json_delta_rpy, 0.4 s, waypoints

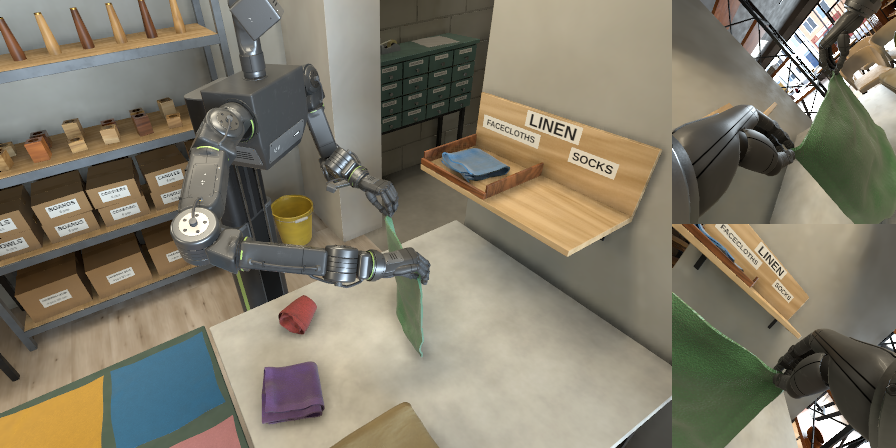R 599 -277 278, 41 34 -85, 65 55 53, 0, tips 13 37 103, 18 48 105, 3 47 104, -10 43 102, -23 44 92. L 458 -66 277, 50 -14 -85, -82 24 -52, 0, tips 13 -37 102, 18 -49 105, 4 -46 103, -11 -44 102, -23 -45 92. Base. Camera 756 -932 907, -38 72 -58, 90 42 -8

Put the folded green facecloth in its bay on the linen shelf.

{"right": {"position": {"x": 32.1, "y": 21.9, "z": -36.8}, "rotation": {"roll": -0.5, "pitch": 0.7, "yaw": -0.5}, "thumb": {"thumb_x": 0.2, "thumb_y": 6.3, "thumb_z": -2.3}, "index": {"index_x": -0.8, "index_y": -6.9, "index_z": -2.4}, "middle": {"middle_x": 0.3, "middle_y": -1.5, "middle_z": -0.7}, "ring": {"ring_x": 0.0, "ring_y": -0.8, "ring_z": 0.0}, "little": {"little_x": 0.0, "little_y": -0.8, "little_z": 0.0}}, "left": {"position": {"x": 32.6, "y": 22.5, "z": -37.1}, "rotation": {"roll": 0.1, "pitch": 0.8, "yaw": 0.0}, "thumb": {"thumb_x": 0.9, "thumb_y": -5.8, "thumb_z": -2.3}, "index": {"index_x": -0.7, "index_y": 6.9, "index_z": -2.6}, "middle": {"middle_x": 0.0, "middle_y": -0.8, "middle_z": -0.1}, "ring": {"ring_x": 0.0, "ring_y": -0.4, "ring_z": 0.0}, "little": {"little_x": 0.0, "little_y": 0.1, "little_z": 0.0}}}
